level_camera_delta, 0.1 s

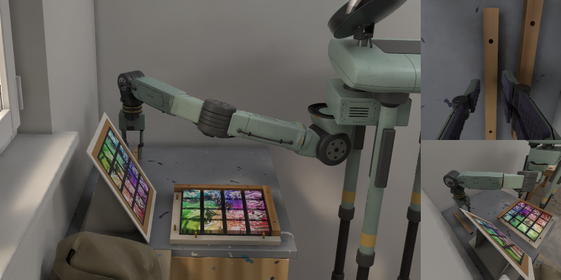R -234 782 1815, 0 100 0, -100 0 -4, 30. Base. Camera 847, 1 37 93, 100 -3 0

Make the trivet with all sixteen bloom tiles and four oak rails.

R500502500 B500500500
